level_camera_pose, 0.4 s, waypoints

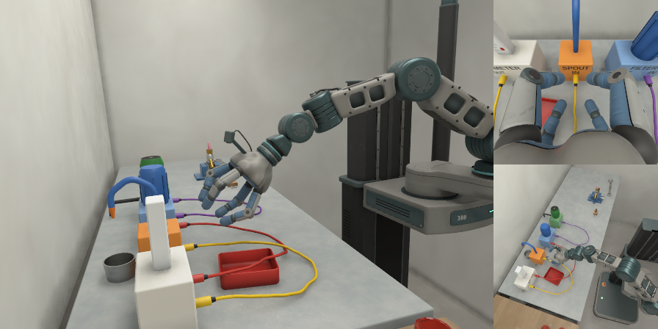R -87 264 778, -75 63 -21, 24 55 80, 59, tips 0 -39 158, 39 0 157, 0 39 157, -39 0 158. Base. Camera 391, -1 21 98, 100 6 0
R478566445425563479524555580059t500500500i500500500m500500500r500500500 B500500500

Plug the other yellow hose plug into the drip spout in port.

R490553448435574482531547582060r499500500
